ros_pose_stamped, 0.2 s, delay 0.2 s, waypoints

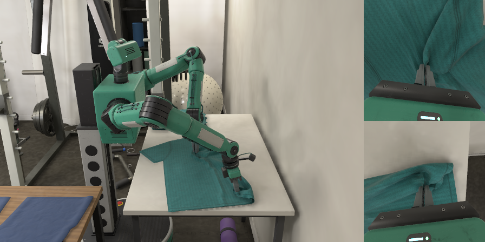R 608 -410 827, 22 3 -97, 12 -99 -1, 3. L 435 -62 830, 6 9 -99, 82 -57 0, 4. Base. Camera 422 -1610 1657, -4 92 -39, 100 3 -2
right_pose: {position: {x: 0.6080, y: -0.4101, z: 0.8271}, orientation: {x: -0.992, y: -0.059, z: -0.112, w: 0.010}}
right_gripper: {position: 0.0034}
left_pose: {position: {x: 0.4346, y: -0.0617, z: 0.8304}, orientation: {x: -0.883, y: -0.465, z: -0.049, w: 0.027}}
left_gripper: {position: 0.0039}
base: {forward: 0.0000, left: 0.0000, turn_left: 0.000}

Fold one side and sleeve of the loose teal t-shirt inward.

right_pose: {position: {x: 0.6081, y: -0.4111, z: 0.8266}, orientation: {x: -0.992, y: -0.059, z: -0.112, w: 0.010}}
right_gripper: {position: 0.0011}
left_pose: {position: {x: 0.4418, y: -0.0564, z: 0.8276}, orientation: {x: -0.890, y: -0.452, z: -0.049, w: 0.028}}
left_gripper: {position: 0.0015}
